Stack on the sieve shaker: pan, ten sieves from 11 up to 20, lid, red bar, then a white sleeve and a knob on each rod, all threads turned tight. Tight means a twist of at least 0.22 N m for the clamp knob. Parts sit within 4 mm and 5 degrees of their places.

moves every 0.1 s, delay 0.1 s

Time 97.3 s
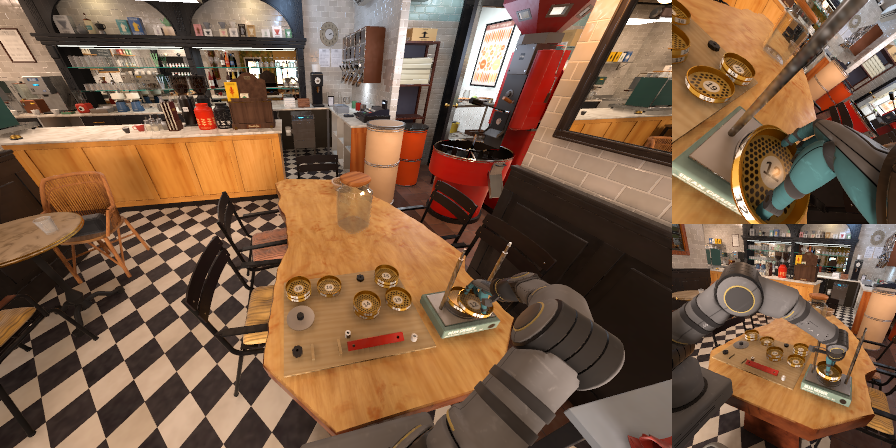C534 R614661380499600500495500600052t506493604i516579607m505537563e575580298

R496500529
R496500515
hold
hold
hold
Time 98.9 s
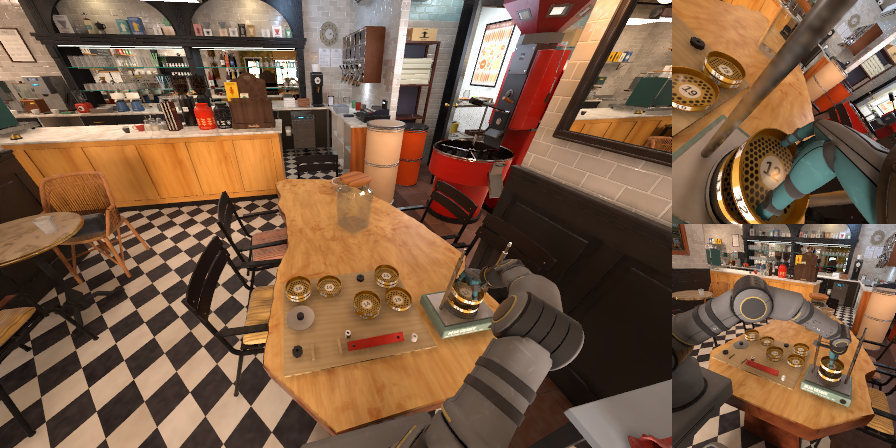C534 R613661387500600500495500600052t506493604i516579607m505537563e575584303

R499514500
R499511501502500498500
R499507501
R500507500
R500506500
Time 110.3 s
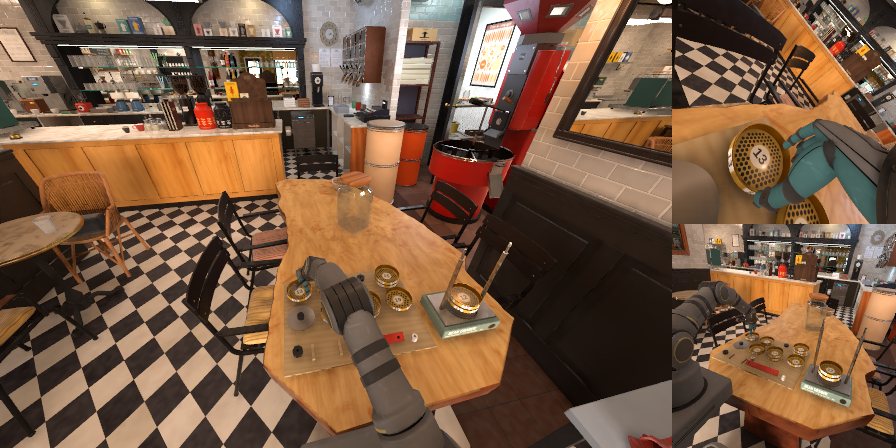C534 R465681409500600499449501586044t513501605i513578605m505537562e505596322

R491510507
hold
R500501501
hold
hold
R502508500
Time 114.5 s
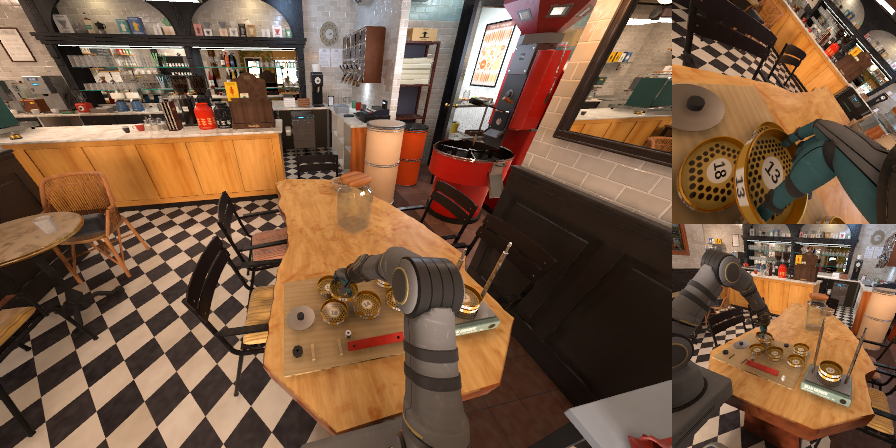C534 R510667391500600500448500586052t505493603i516578606m505537562e540569310

R564492473499503500500
R565492473500505500500
R564491473500506500500
R564492474500507500500
R564492474499508500500
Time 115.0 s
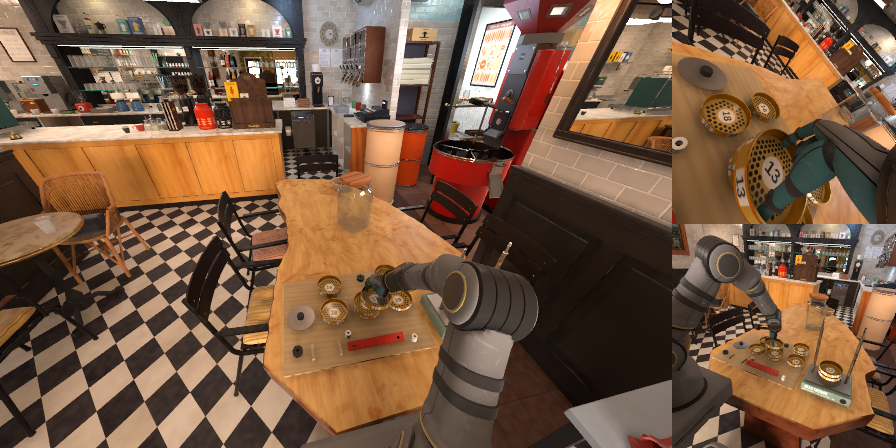C534 R535664381500600501453499588052t505493603i516578606m505537562e550565301

R564492474499510500500
R564491474499511500500
R563491474500512500500
R564492474500512500500
R563492474500512500500
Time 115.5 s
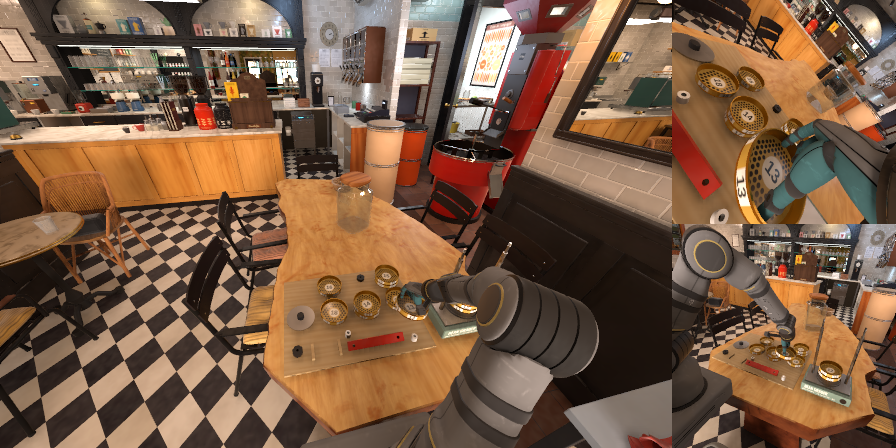C534 R565660369500600501467499595052t505493603i516578606m505537562e556561289

R564492475499512500500
R564492478499512500500
R565493483499512500500
R566494495500511499500
R564495509500510499500
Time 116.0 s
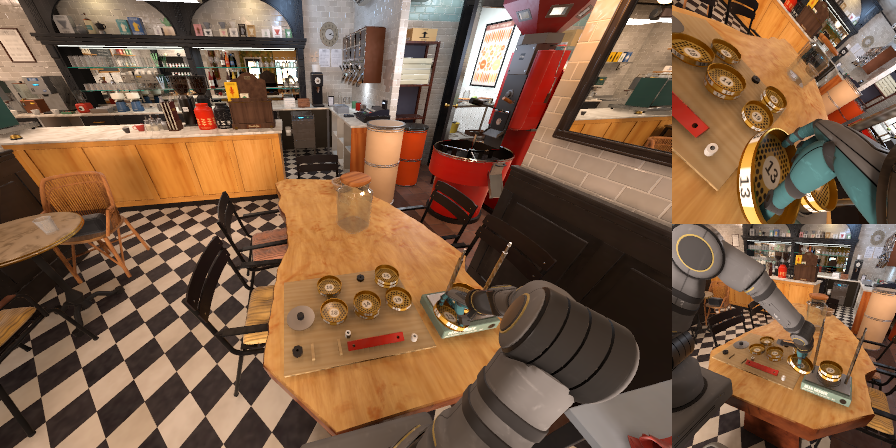C534 R590657360499600500483500599052t505493603i516578606m505537562e560562286

R557497528500508499500
R546498543500506500500
R530499556
R516500561500502499500
R504501554
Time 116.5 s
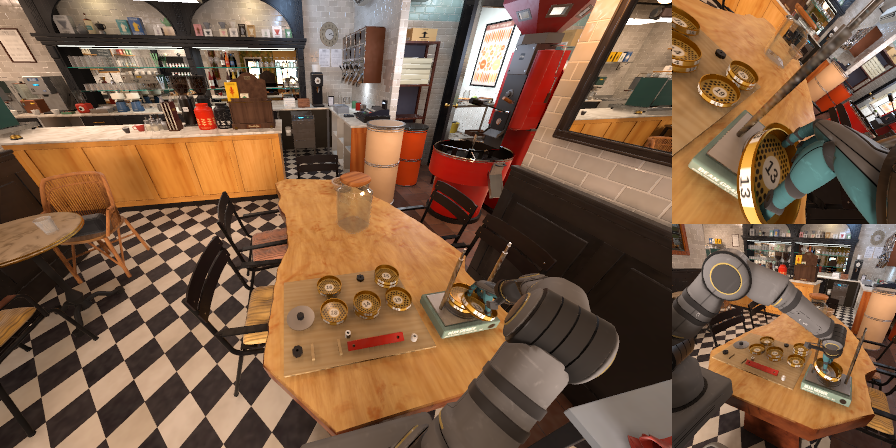C534 R613656374499600500494500600052t505493603i516578606m505537562e570576299

R497501541
R495500524
hold
hold
R499499501
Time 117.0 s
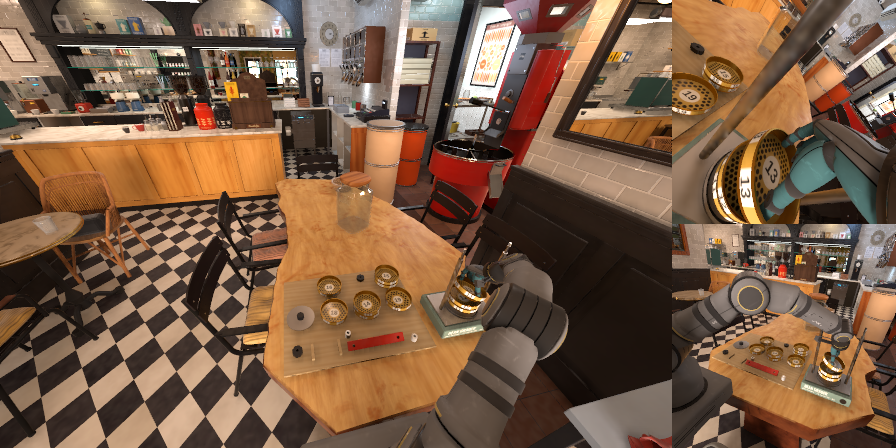C534 R613656387500600499495501600052t505493603i516578606m505537562e570581305

hold
R499499500501500499500
R498501500502500496500
R497502500503500491500
R496504500503500488500
R496504500504500487500
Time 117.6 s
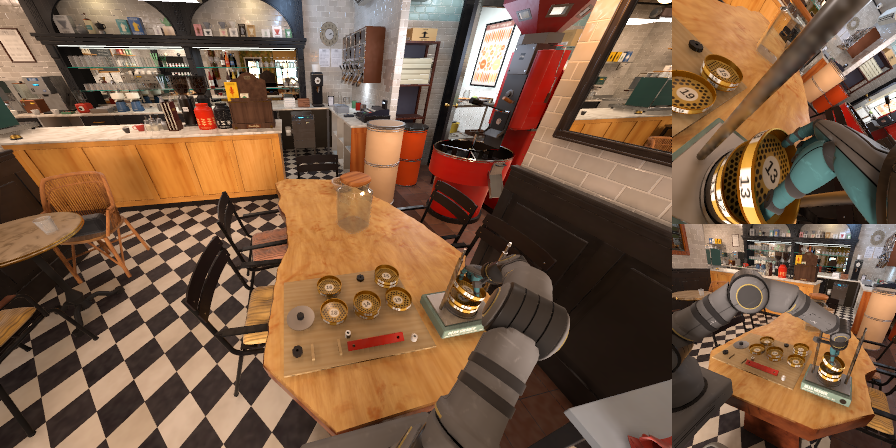C534 R613657387506600502495498600052t505493603i516578606m505537562e569579304

R496505501504500487500
R497505500504500487500
R497504500504500486500
R497504500504500487500
R497505501503500491500
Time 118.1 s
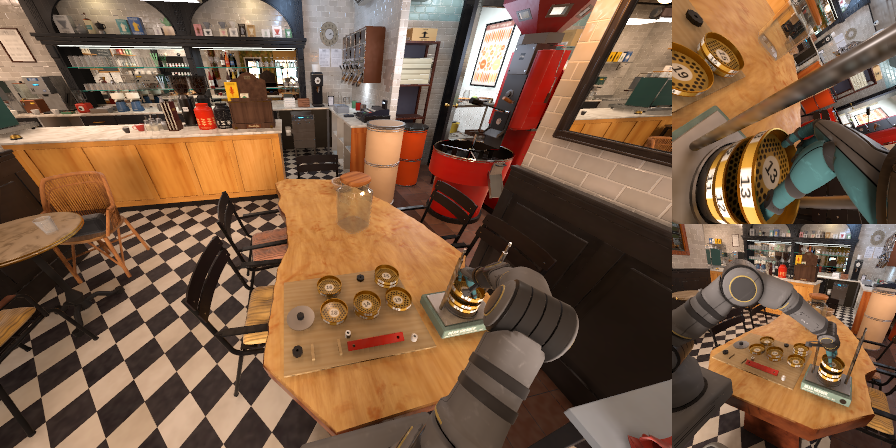C534 R612659387523597507494494600052t505493603i516578606m505537562e568576302

R499506501
hold
R500502500
R500502500
R499504500
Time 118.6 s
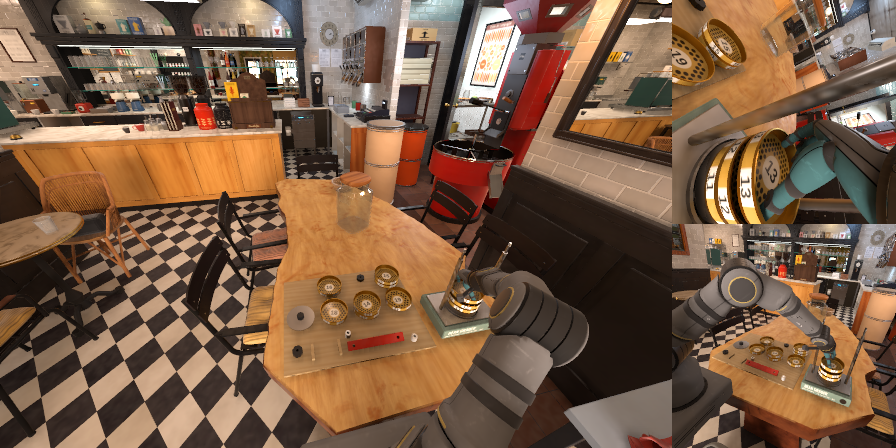C534 R612661388531595510494492599052t505493603i516578606m505537562e569576300

R500506500
R500505500
R501503500
R500501500
hold
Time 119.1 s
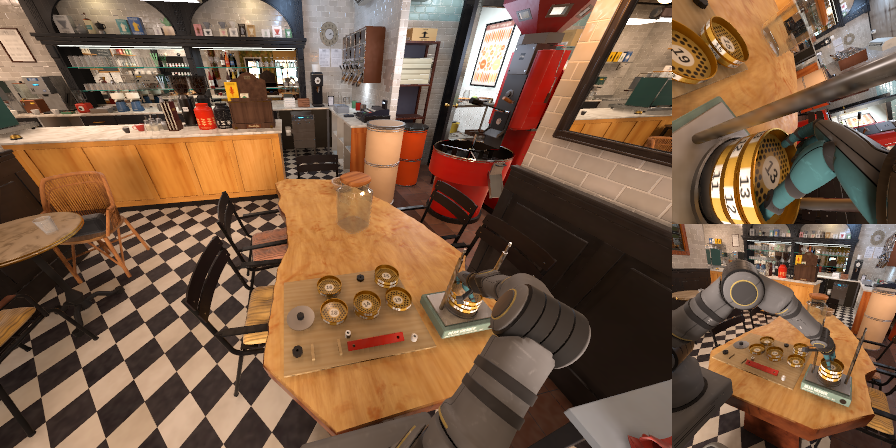C534 R612663388531595510494492599052t505493603i516578606m505537562e570577301

hold
R500499500t508502501i497500499
Rt508504501
hold
R500497501t503505500
R500489501t502503500i500499500
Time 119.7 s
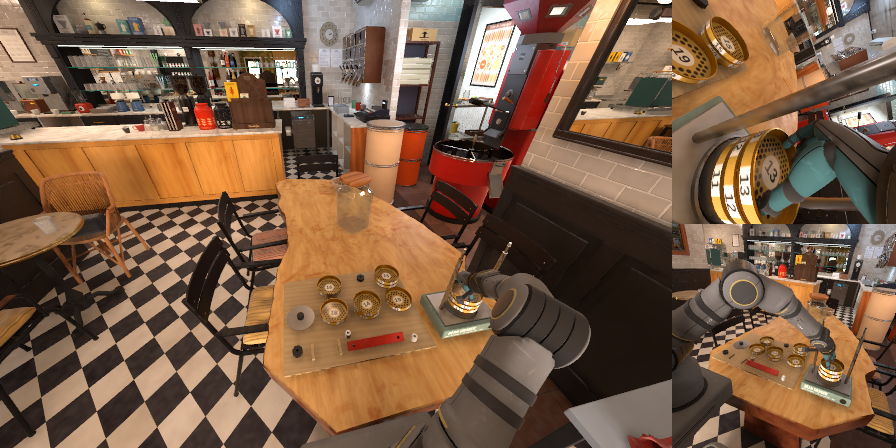C534 R612663388531595510494492599049t511495604i513578605m505537562e570576301

R500478498t502514502i501487501m500500499
R502469485t501503500i500501500m500499500
R502469469500499501500t500501500i500503500
R498481453499497502500
R490496444498495503500e497478459
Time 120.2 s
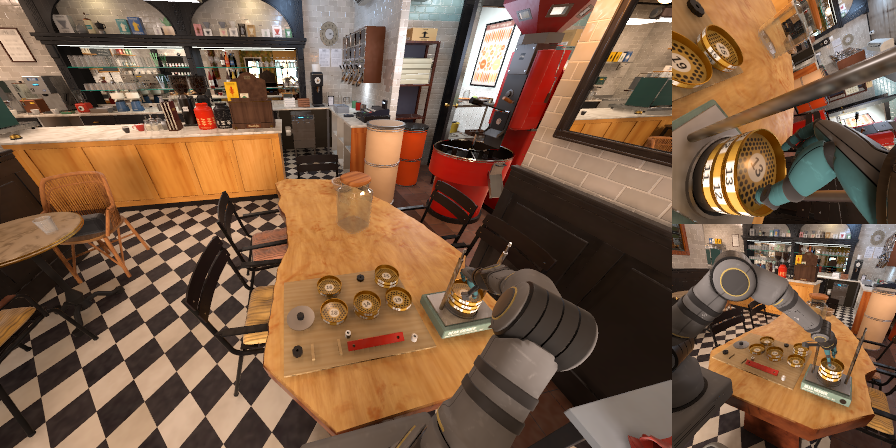C534 R613654384531595510493491599040t513503605i513575606m505536562e567571296

R475509446497493504500m500501500
R461514454497492505500
R448517469496491505500
R441518484496490506500
R438518502495489506500
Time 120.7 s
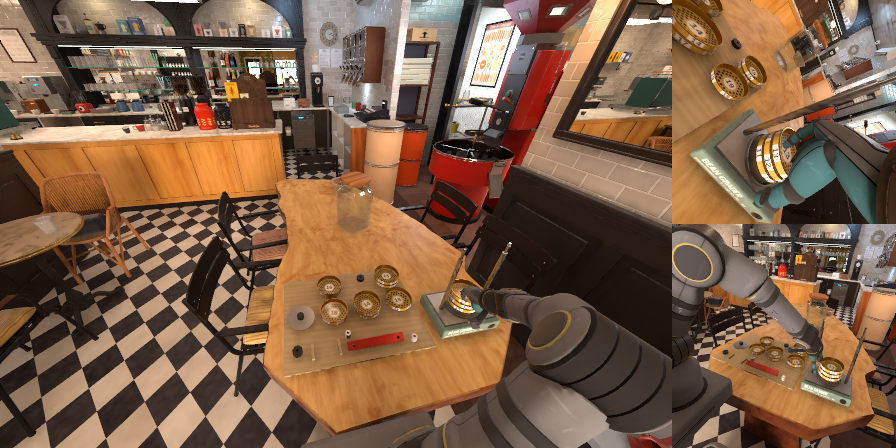C534 R599657362524596510483494598044t513501605i513578606m505537562e564563280

R439518515495489507500
R441517525495489507500
R442517529496489507500
R443517531496489507500
R443517531496489507500
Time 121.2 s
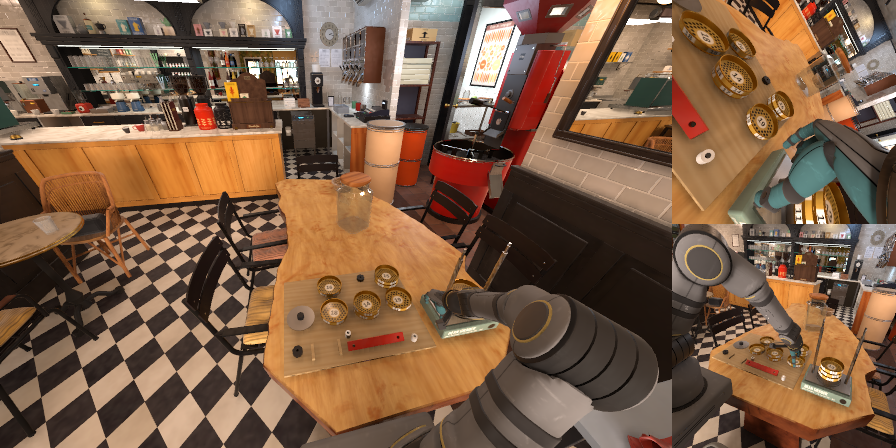C534 R573665370514599506468498595044t513501605i513578606m505537562e563565289

R443516531496489507500
R443516531497490506500
R443517531497491505500
R443517531497492505500
R444516530498493504500
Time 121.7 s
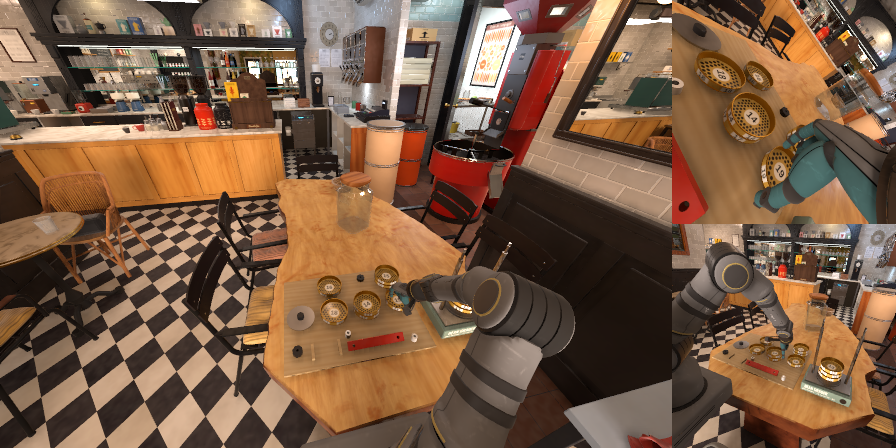C534 R551671381505600502455500589044t513501605i513578606m505537562e560570302

R447516529499494504500
R457514523
R469512517500498501500
R483507509
hold
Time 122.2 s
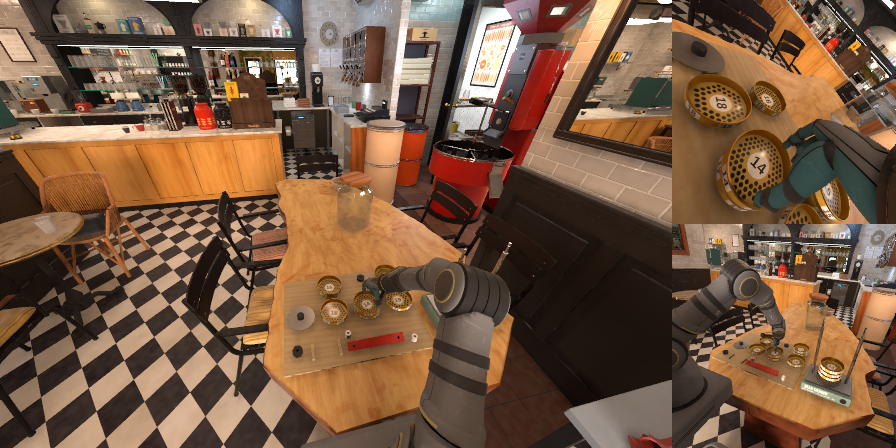C534 R529678393500600500448500585044t513501605i513578606m505537562e552578315

R499501501
hold
hold
hold
hold
hold
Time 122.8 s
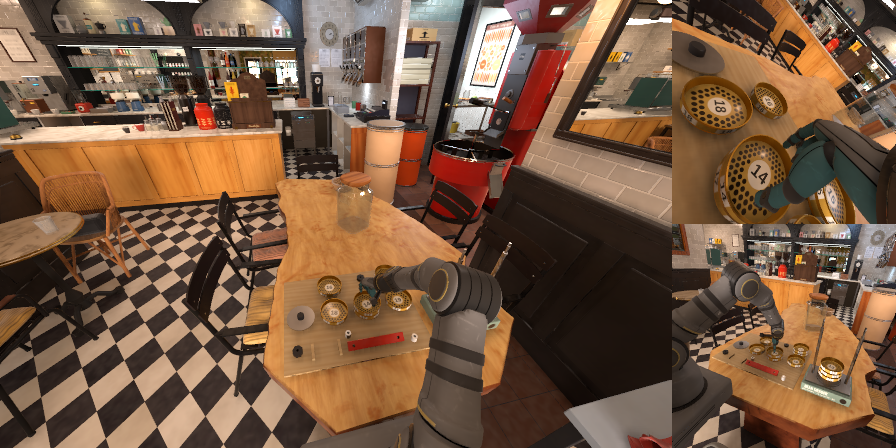C534 R529679393500600500448500585044t513501605i513578606m505537562e552579316

R499500500
hold
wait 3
R501507499
R501515499
R501519499
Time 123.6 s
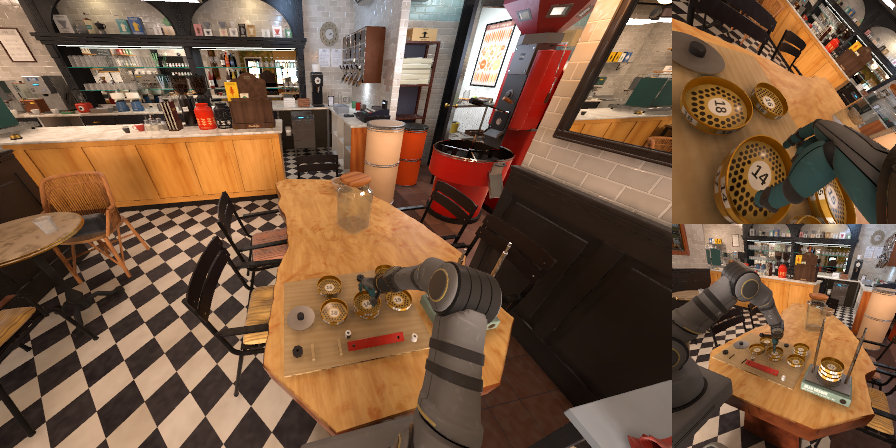C534 R528680393500600500448500585044t513501605i513578606m505537562e553580316

R500517500
R501511500
hold
hold
hold
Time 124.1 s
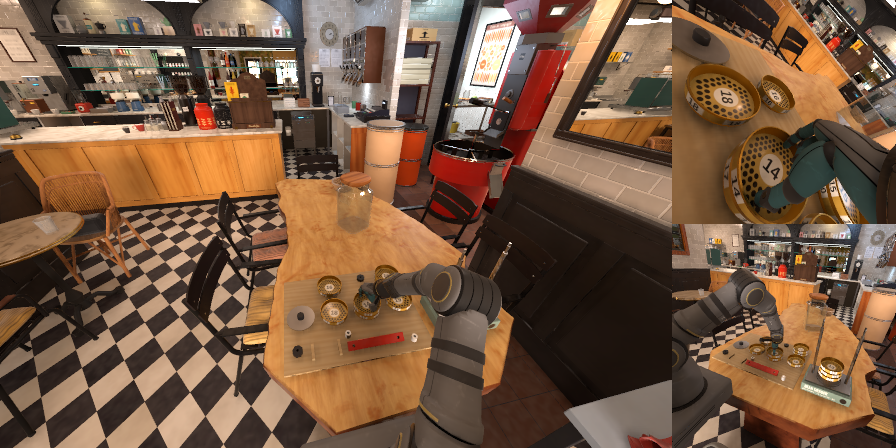C534 R529686393500600500448500585044t513501605i513578606m505537562e555583318

Rt499492500i505505500
Rt498486498i506514497
Rt498487497i505514497
Rt498488496i503516495
Rt497480492i503517494
Rt496478490i503517494
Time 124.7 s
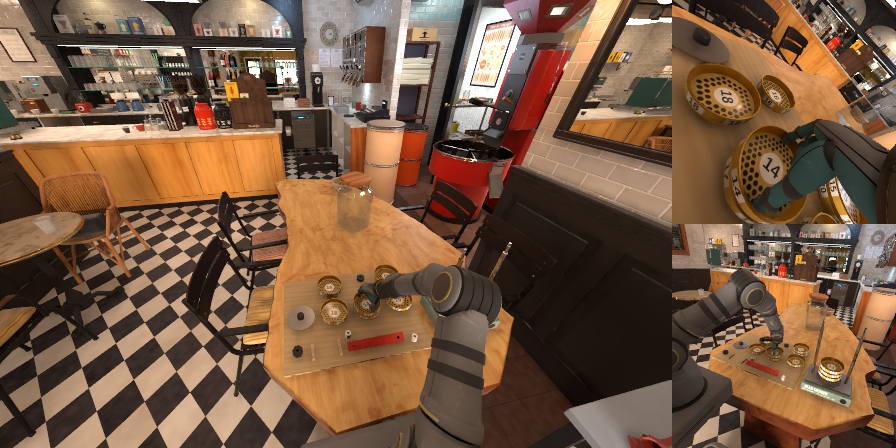C534 R529686393500600500448500585051t511496605i518583606m505537562e555583318

hold
Rt496477489
Rt495477488i501517494
Rt494477488i500517494
hold
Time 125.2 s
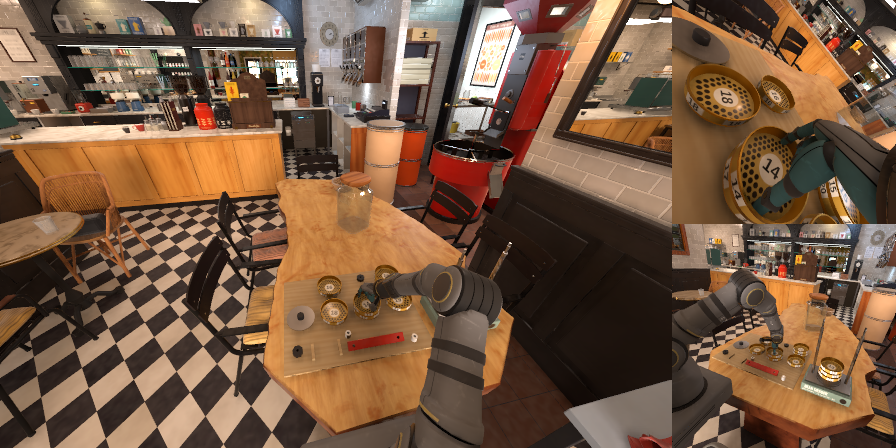C534 R528686393500600500448500585052t510494604i519580607m505537562e555583318

hold
R501488500
R503476499
R513463493500502500500
R526459485500504500500
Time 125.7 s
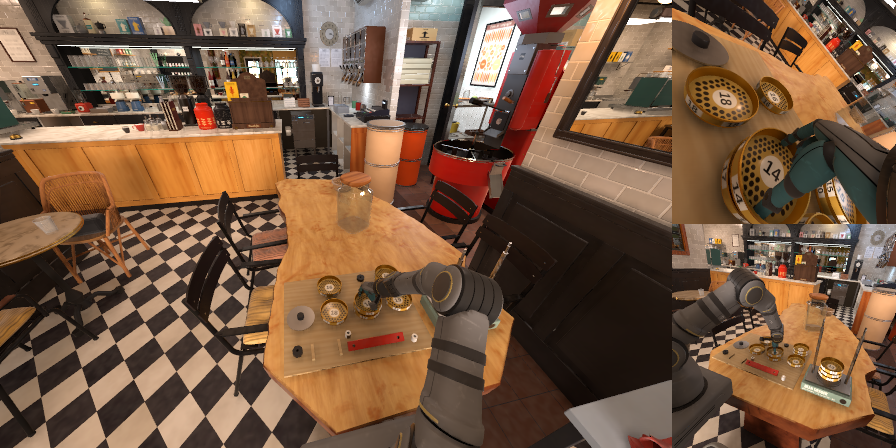C534 R529683393500600500448500585052t507493604i517579607m505537562e554581316

R542463476500507500500
R551471471499508500500e508474465
R556477468499509500500e509478466
R558479467499509500500e507481467
R558479467500510500500e506482468
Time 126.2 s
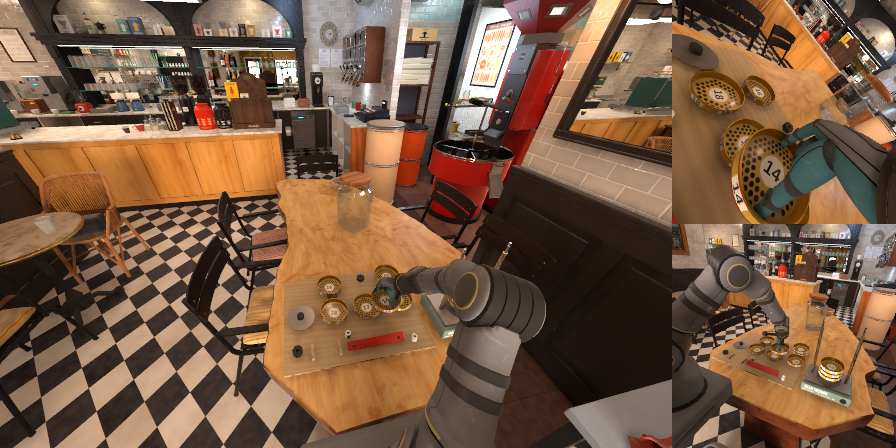C534 R547668382500600500457500590052t507493604i517579607m505537562e557567300

R558480467500510500500e503485470
R557480467500511500500
R557480467499511500500
R557480468499511500500
R558480469499511500500
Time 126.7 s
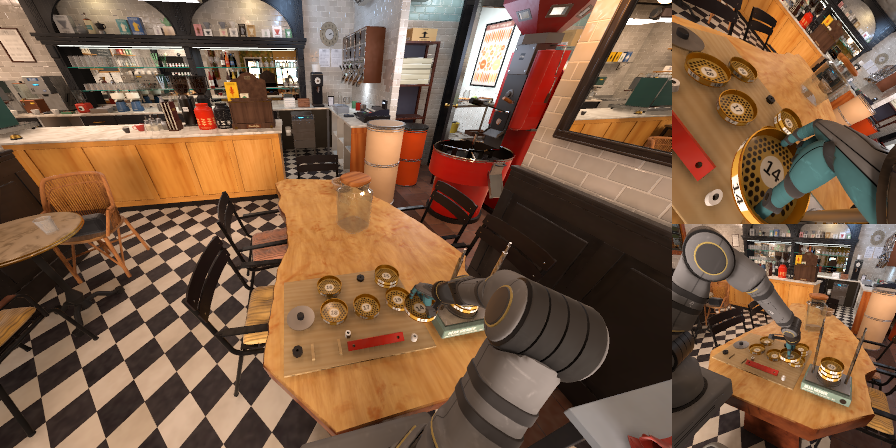C534 R572659368500600501472499596052t507493604i517579607m505537562e557561288

R560482474500511500500
R562483481500511500500
R564487495500510500500
R563490510499509500500
R556494529499508500500
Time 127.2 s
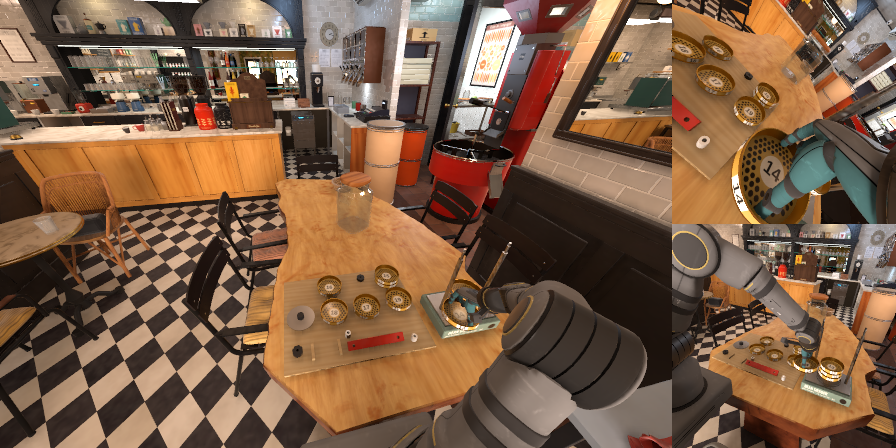C534 R598652360500600501487499599052t507493604i517579607m505537562e562563286

R546496544500507500500
R530498556
R516500560
R503501553500501499500
R496501541
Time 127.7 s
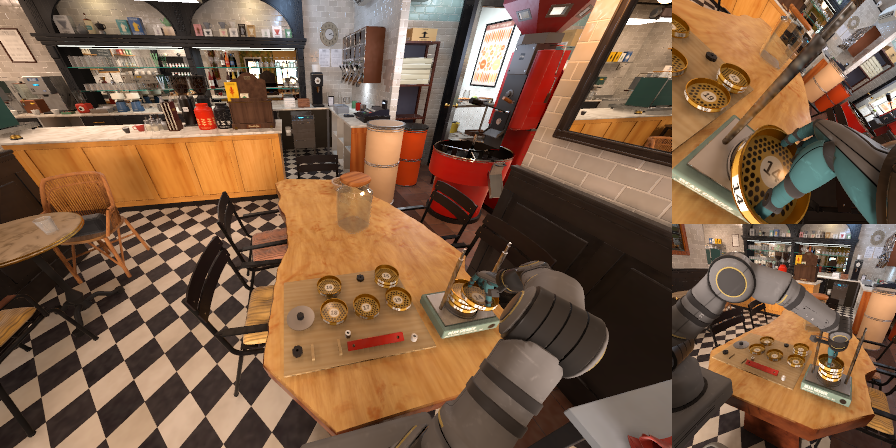C534 R614651376499600500494500600052t507493604i517579607m505537562e569574298

R495501524
R497500511501500499500
hold
hold
hold
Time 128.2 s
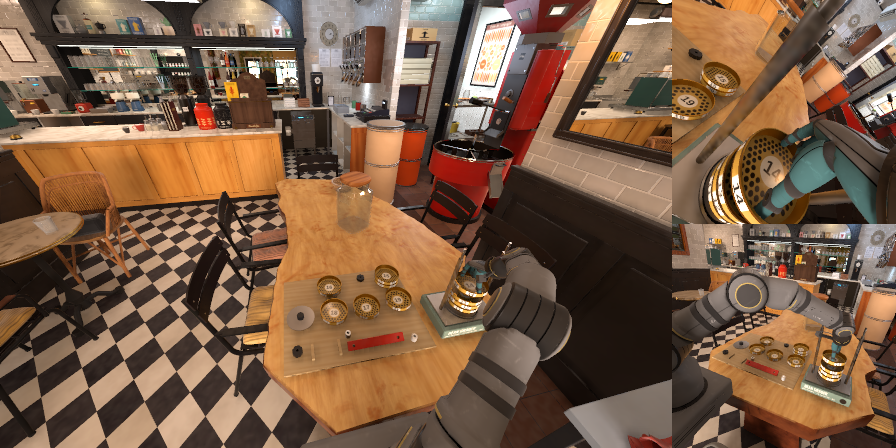C534 R613652387500600500495500600052t507493604i517579607m505537562e570580304

hold
R499505502502500500500
R500511502504500500500
R500514502504500500500
R500511501
R499508501
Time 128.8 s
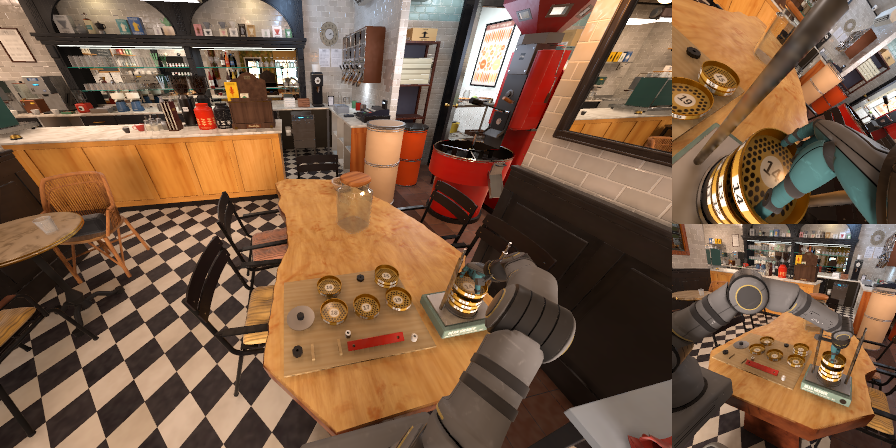C534 R613655388500600504495496600052t507493604i517579607m505537562e571581304

R499506500
R500506500
R500505500
R500503500
hold
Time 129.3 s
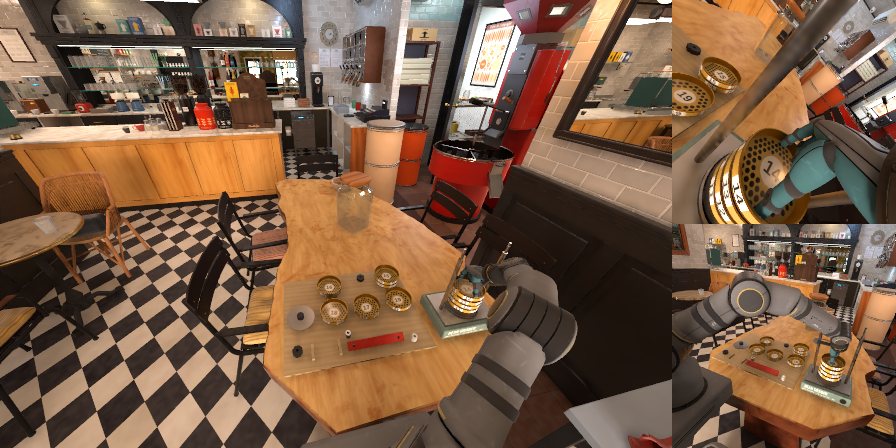C534 R613658388500600504495496600052t507493604i517579607m505537562e572582304

hold
R500499500t506504501i496500499
hold
Rt505505501
R500497500t502505500i499499499
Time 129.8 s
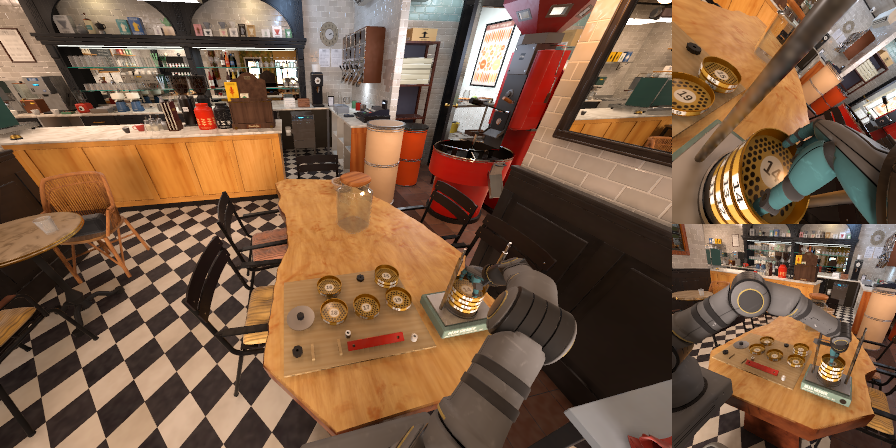C534 R613658388500600504495496600048t512497605i513579606m505537562e572582304

R500487498t501504500
R500477493t501506501i500495501
R500474475t501520500i501480500m500500498
R499480456t500503500i500496500m500499500
R489490442t500509500i500491499m500500498
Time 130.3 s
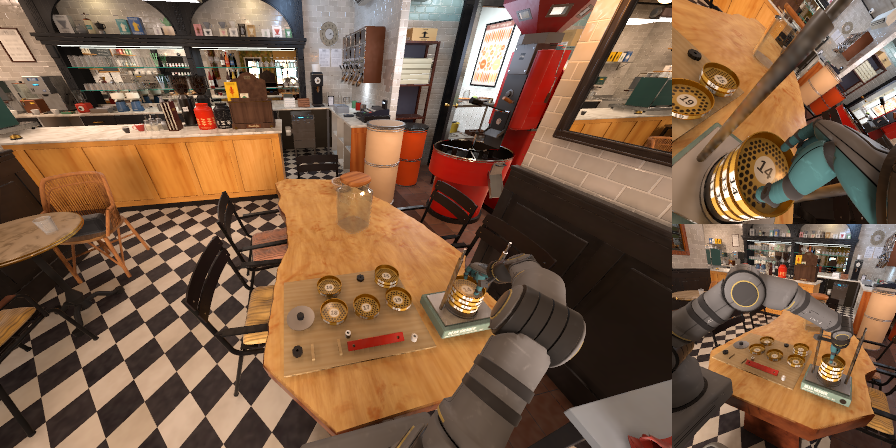C534 R613651381500600504495496600027t513511605i514565606m505537561e570575298

R475499440t499490499i499512499m500500501
R457507451499500500500
R445512464
R436516484
R434518501498500501500
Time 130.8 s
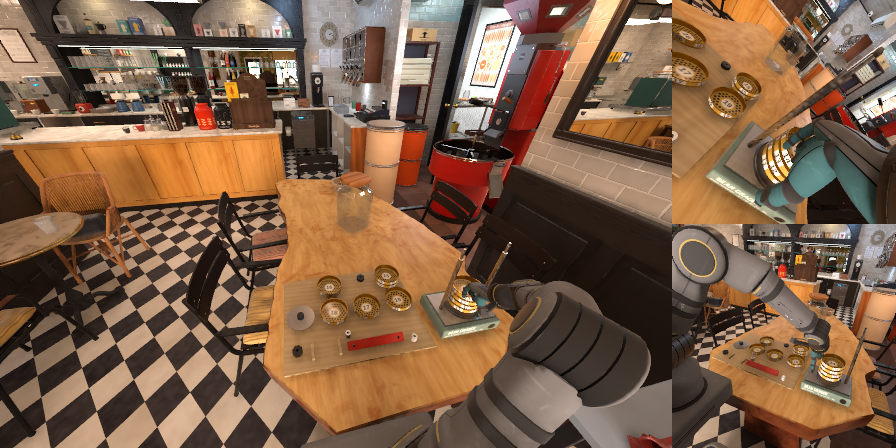C534 R597653362501600504495496600042t512502605i513577605m505537562e560562285

R438520521i500501500
R445520536498500501500
R455520549
R464520557499500500500
R471520562
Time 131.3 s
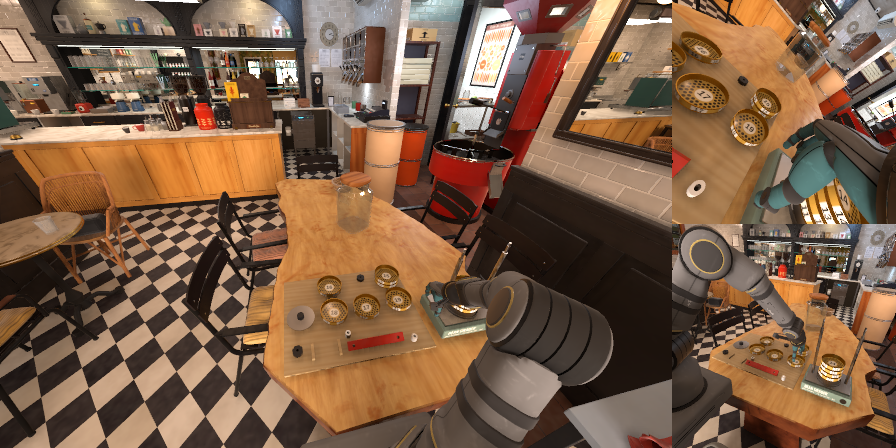C534 R574661376500600502496498600044t512501604i513578605m505537562e557564294

R475520565499501500500
R476519566
R476519566
R476520565
R477520565500500499500
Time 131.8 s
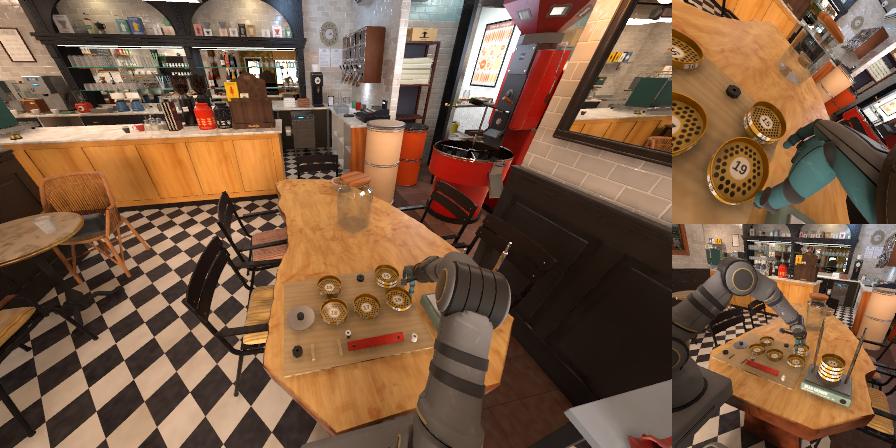C534 R564670404499600500496500600044t512501604i513578605m505537562e550578316

R477520565
R478519562
R481517550
R487514536
R493509520
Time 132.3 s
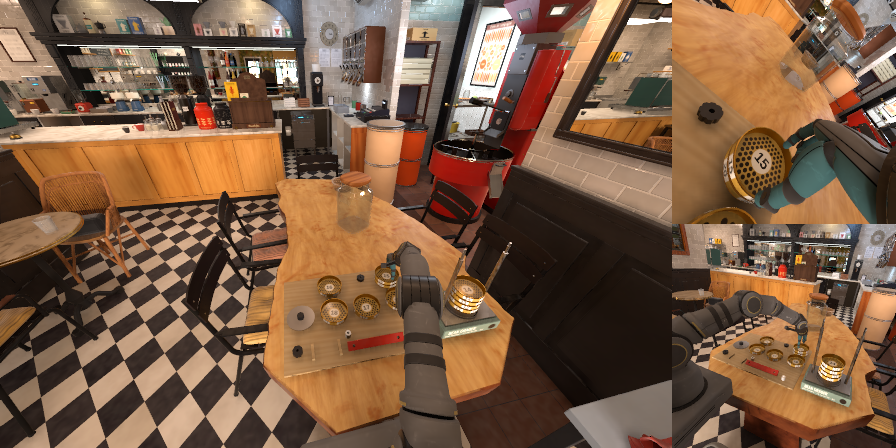C534 R555677426500600499496501600044t512501604i513578605m505537562e542599329

hold
hold
hold
hold
R501507500
R501515500
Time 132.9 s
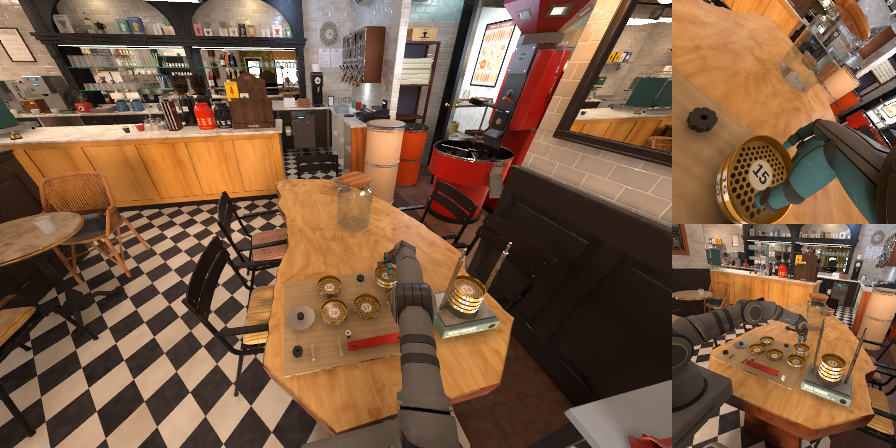C534 R554679430500600500496500600044t512501604i513578605m505537562e541607331

R501519499
R500517500
R500511499
R500505500
hold
